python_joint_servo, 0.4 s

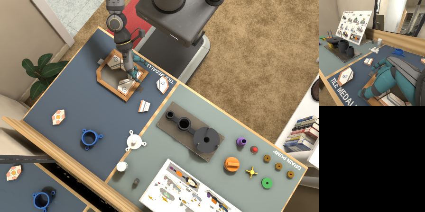R joints 80 37 77 136 42 16 -55, 405 112 57, -17 60 -79, 96 27 0, 43, tips 13 2 105, 13 77 105, 6 36 62. Torso joints 513. Base. Camera 644 366 1075, -16 -12 -98, -58 82 0
arm.servo_j([1.400, 0.648, 1.346, 2.376, 0.728, 0.275, -0.951])
arm.gripper.move(0.043)
arm.move_thumb(0.013, 0.002, 0.105)
arm.move_index(0.013, 0.077, 0.105)
arm.move_middle(0.006, 0.036, 0.062)
torso.move(0.513)
base.move(0.000, 0.000, 0.000)

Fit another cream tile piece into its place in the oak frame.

arm.servo_j([1.017, 0.649, 1.156, 2.182, 0.568, 0.470, -0.925])
arm.gripper.move(0.042)
arm.move_thumb(0.013, 0.001, 0.105)
arm.move_index(0.014, 0.077, 0.105)
